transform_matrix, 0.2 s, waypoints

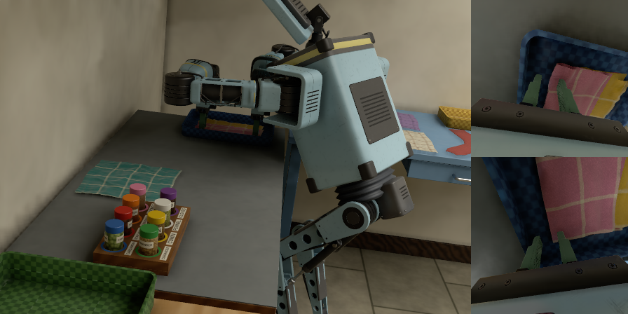R 309 47 38, 3 -5 -100, 54 -84 6, 30. L 481 152 37, 4 -5 -100, 53 -85 7, 30. Base. Camera -858 1783 720, 55 -76 -35, -78 -61 11
right matrix: 0.839 0.543 0.029 0.309 0.544 -0.838 -0.052 0.047 -0.004 0.060 -0.998 0.038; gripper: 0.030
left matrix: 0.848 0.528 0.044 0.481 0.530 -0.847 -0.050 0.152 0.011 0.066 -0.998 0.037; gripper: 0.030
base: 0.000 0.000 0.000

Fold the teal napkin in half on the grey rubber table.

right matrix: 0.839 0.544 -0.005 0.307 0.544 -0.839 -0.002 0.049 -0.005 -0.001 -1.000 0.044
left matrix: 0.849 0.527 0.017 0.480 0.527 -0.850 0.002 0.155 0.015 0.007 -1.000 0.044
